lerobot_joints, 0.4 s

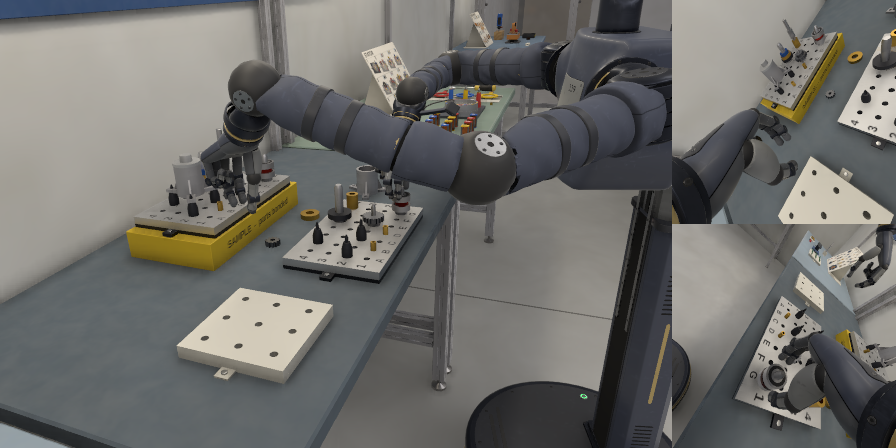R joints 83 47 -90 120 80 -51 5, 441 -57 83, 1 1 -100, 35 94 1, 51, tips 15 13 125, 24 79 126, 6 80 126, -10 41 63, -22 40 57. L joints 80 39 -52 56 85 -80 -33, 690 300 191, 0 0 -100, -70 71 0, 31, tips 15 -23 124, 24 -69 125, 6 -70 125, -10 -40 66, -22 -39 59. Torso joints 679. Base. Camera 425 1098 504, 13 -91 -40, -99 -12 -4
{"right_j1.pos": 83.3, "right_j2.pos": 46.8, "right_j3.pos": -90.1, "right_j4.pos": 120.0, "right_j5.pos": 80.3, "right_j6.pos": -50.7, "right_j7.pos": 5.0, "right_grip.pos": 53, "right_thumb_x.pos": 14.7, "right_thumb_y.pos": 13.5, "right_thumb_z.pos": 124.6, "right_index_x.pos": 24.1, "right_index_y.pos": 79.4, "right_index_z.pos": 125.7, "right_middle_x.pos": 6.3, "right_middle_y.pos": 80.2, "right_middle_z.pos": 125.6, "right_ring_x.pos": -10.3, "right_ring_y.pos": 41.1, "right_ring_z.pos": 63.4, "right_little_x.pos": -22.0, "right_little_y.pos": 40.0, "right_little_z.pos": 57.2, "left_j1.pos": 80.1, "left_j2.pos": 38.7, "left_j3.pos": -52.4, "left_j4.pos": 56.2, "left_j5.pos": 85.4, "left_j6.pos": -79.8, "left_j7.pos": -33.4, "left_grip.pos": 33, "left_thumb_x.pos": 15.4, "left_thumb_y.pos": -23.3, "left_thumb_z.pos": 124.2, "left_index_x.pos": 23.6, "left_index_y.pos": -69.5, "left_index_z.pos": 124.8, "left_middle_x.pos": 6.4, "left_middle_y.pos": -69.8, "left_middle_z.pos": 125.0, "left_ring_x.pos": -9.7, "left_ring_y.pos": -40.2, "left_ring_z.pos": 65.7, "left_little_x.pos": -21.7, "left_little_y.pos": -39.0, "left_little_z.pos": 59.5, "t1.pos": 678.6, "forward.pos": 0.0, "left.pos": 0.0, "turn_left.pos": 0.0}

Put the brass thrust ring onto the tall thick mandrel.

{"right_j1.pos": 85.1, "right_j2.pos": 48.2, "right_j3.pos": -87.3, "right_j4.pos": 109.9, "right_j5.pos": 93.1, "right_j6.pos": -53.4, "right_j7.pos": -11.1, "right_grip.pos": 57, "right_thumb_x.pos": 14.7, "right_thumb_y.pos": 11.7, "right_thumb_z.pos": 124.5, "right_index_x.pos": 24.1, "right_index_y.pos": 82.3, "right_index_z.pos": 125.7, "right_middle_x.pos": 6.3, "right_middle_y.pos": 82.1, "right_middle_z.pos": 125.6, "right_ring_x.pos": -10.3, "right_ring_y.pos": 41.1, "right_ring_z.pos": 65.4, "right_little_x.pos": -20.9, "right_little_y.pos": 39.7, "right_little_z.pos": 59.2, "left_j1.pos": 80.3, "left_j2.pos": 38.6, "left_j3.pos": -52.4, "left_j4.pos": 55.9, "left_j5.pos": 85.4, "left_j6.pos": -79.9, "left_j7.pos": -33.5, "left_grip.pos": 33, "left_thumb_x.pos": 15.2, "left_thumb_y.pos": -23.1, "left_thumb_z.pos": 124.2, "left_index_x.pos": 23.7, "left_index_y.pos": -69.5, "left_index_z.pos": 124.8, "left_middle_x.pos": 6.4, "left_middle_y.pos": -69.6, "left_middle_z.pos": 125.0, "left_ring_x.pos": -9.7, "left_ring_y.pos": -40.1, "left_ring_z.pos": 65.2, "left_little_x.pos": -21.5, "left_little_y.pos": -39.0, "left_little_z.pos": 59.6, "t1.pos": 677.2, "forward.pos": 0.0, "left.pos": 0.0, "turn_left.pos": 0.0}
